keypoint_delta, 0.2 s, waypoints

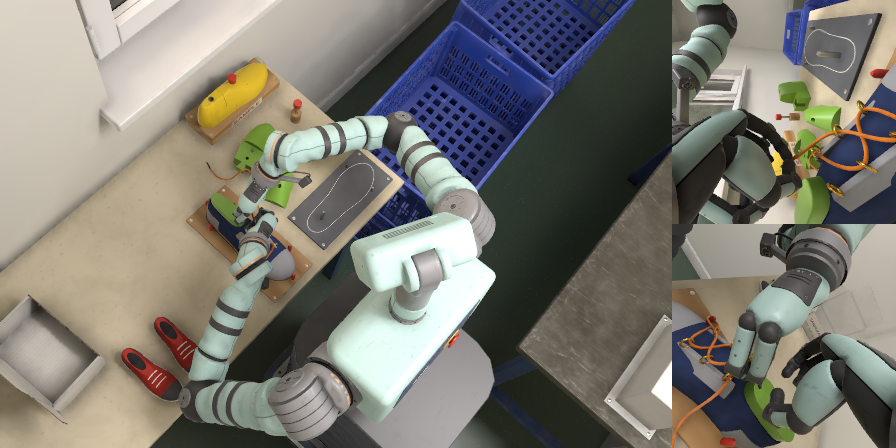R -20 1492 595, -18 98 11, -57 -1 -82, 8, tips 14 25 90, 15 54 91, 5 37 62. L 1 1510 582, -39 76 52, -65 17 -74, 0, tips 15 -30 91, 17 -42 92, 5 -36 57. Base. Camera 2436, 12 93 36, 99 -12 0

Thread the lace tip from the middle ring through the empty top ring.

R490497511501497515499500506t500500500i500500500m500500500 L507503494497504489493503492t500494497i500504497m500499499 B500500500
